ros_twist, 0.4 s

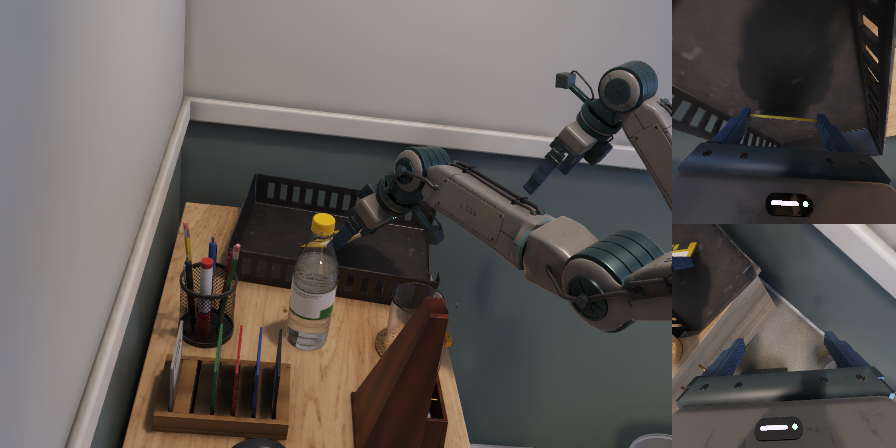R 625 -242 184, 36 0 -93, 0 -100 0, 110. L 817 23 57, 51 0 -86, 0 100 0, 90. Camera 169 901 767, 52 -66 -54, -72 -68 14

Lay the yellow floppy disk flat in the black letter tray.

right_twist: {linear: {x: 0.000, y: 0.000, z: 0.000}, angular: {x: 0.00, y: 0.00, z: 0.00}}
right_gripper: {position: 0.110}
left_twist: {linear: {x: -0.019, y: 0.000, z: -0.062}, angular: {x: 0.00, y: 0.00, z: 0.00}}
left_gripper: {position: 0.083}
